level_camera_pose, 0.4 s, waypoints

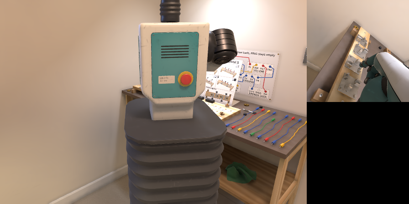R 51 419 1419, -4 100 6, -61 -7 79, 71, tips 15 -12 123, 15 103 124, 6 44 74, -10 40 66, -22 39 60. Base. Camera 510, -1 35 94, 100 2 0
R513605605496600506439493579071t500500500i500500500m500500500r500500500l500500500 B500500500

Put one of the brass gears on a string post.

R527597597500600508447494585046t500518497i500484497
